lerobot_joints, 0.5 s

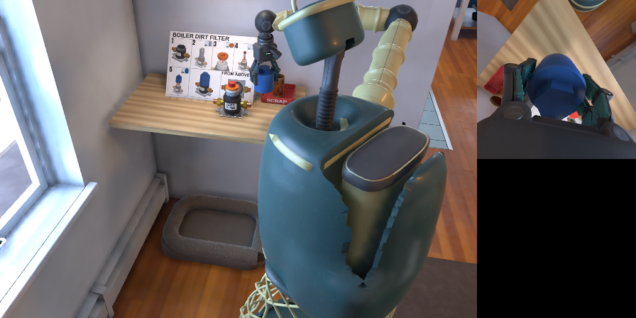R joints 147 65 42 117 111 86 -115, 604 -388 206, 0 0 -100, 39 92 0, 78. Torso joints 608. Base. Camera -448 789 987, 57 -56 -60, -70 -71 0
{"j1.pos": 146.6, "j2.pos": 64.9, "j3.pos": 41.7, "j4.pos": 117.4, "j5.pos": 111.0, "j6.pos": 85.7, "j7.pos": -114.8, "grip.pos": 70, "t1.pos": 608.2, "forward.pos": 0.0, "left.pos": 0.0, "turn_left.pos": 0.0}

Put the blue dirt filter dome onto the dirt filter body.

{"j1.pos": 136.2, "j2.pos": 53.7, "j3.pos": 49.0, "j4.pos": 102.4, "j5.pos": 114.2, "j6.pos": 84.0, "j7.pos": -156.8, "grip.pos": 61, "t1.pos": 608.2, "forward.pos": 0.0, "left.pos": 0.0, "turn_left.pos": 0.0}
